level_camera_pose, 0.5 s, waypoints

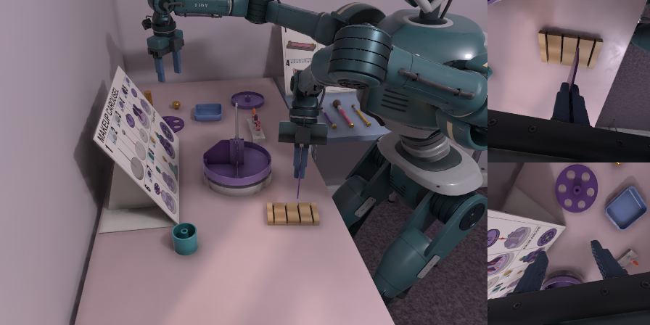R -227 465 1170, 0 100 2, 50 -2 87, 66. L 131 563 785, -6 91 -40, 99 1 -12, 2. Base. Camera 1441, 0 56 83, 100 0 0
R443616542500600502550498587066 L533641446494591460599501488002 B500500500

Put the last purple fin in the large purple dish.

R443616543 L522631467468591474565501424000
